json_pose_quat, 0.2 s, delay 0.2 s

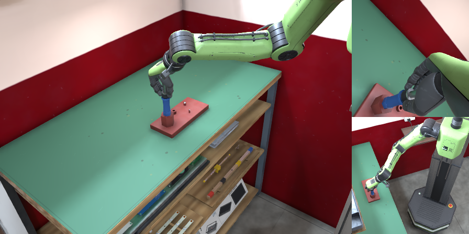R 435 -449 145, -15 -15 -98, 68 -73 0, 18, tips 12 30 124, 21 63 126, 4 63 124, -13 57 122. Base. Camera 469 439 680, -6 -81 -58, -99 11 -5
{"arm": {"position": [0.435, -0.449, 0.145], "rotation": [0.040, 0.925, 0.364, -0.097], "gripper": 0.018, "thumb": [0.012, 0.030, 0.124], "index": [0.021, 0.063, 0.126], "middle": [0.004, 0.063, 0.124], "ring": [-0.013, 0.057, 0.122]}, "base": [0.000, 0.000, 0.000]}

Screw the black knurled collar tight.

{"arm": {"position": [0.434, -0.452, 0.145], "rotation": [-0.006, 0.994, 0.097, 0.051], "gripper": 0.025, "thumb": [0.013, 0.026, 0.125], "index": [0.022, 0.068, 0.126], "middle": [0.004, 0.067, 0.125], "ring": [-0.013, 0.061, 0.122]}}
